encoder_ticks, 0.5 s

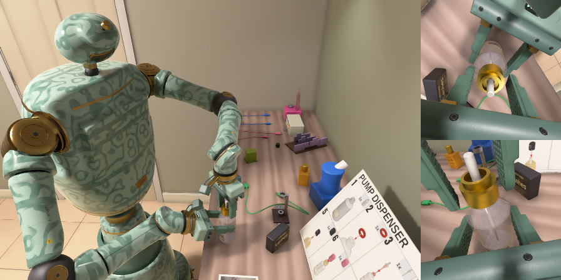R joints 47 36 -85 109 -10 -37 81, 470 -4 77, 67 65 -37, 70 -72 1, 54. L joints 82 10 -86 84 111 -109 -13, 471 -1 132, 0 0 -100, -84 54 0, 48. Torso joints 346. Base. Camera 715 -573 755, -38 77 -52, 91 41 -6
2584,2461,1085,3287,1936,1629,2971,54,2979,2160,1068,3004,3308,803,1895,48,346,0,0,2048

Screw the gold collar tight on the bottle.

2586,2461,1083,3287,1939,1627,2970,52,3035,2161,995,3004,3331,883,2543,48,346,0,0,2048
